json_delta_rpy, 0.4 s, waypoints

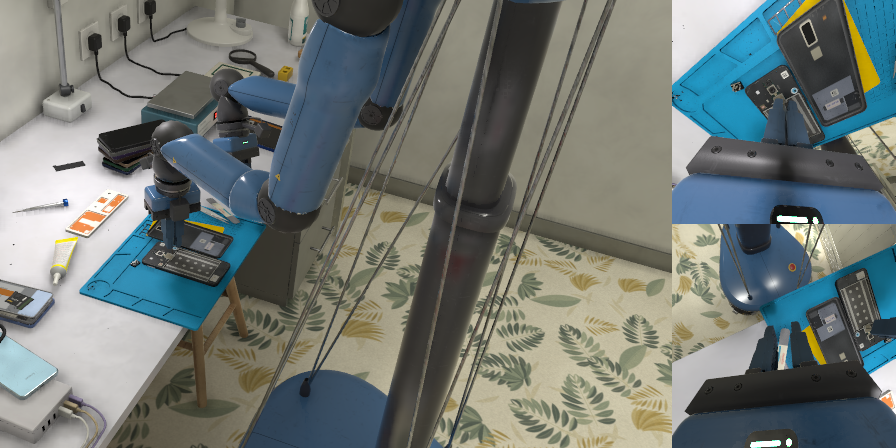R 349 -146 75, -34 33 -88, 25 93 26, 22. L 420 29 48, 0 0 -100, -66 -75 0, 7. Base. Camera -130 1092 989, 17 -79 -59, -94 -30 13

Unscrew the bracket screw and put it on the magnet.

{"right": {"position": {"x": 0.3, "y": 0.0, "z": -0.1}}, "left": {"position": {"x": -0.9, "y": 0.5, "z": -1.3}, "rotation": {"roll": 0.0, "pitch": 0.0, "yaw": -1.5}, "grip": 0.23}, "base": {"forward": 0.2, "left": 0.1, "turn_left": 0.0}}
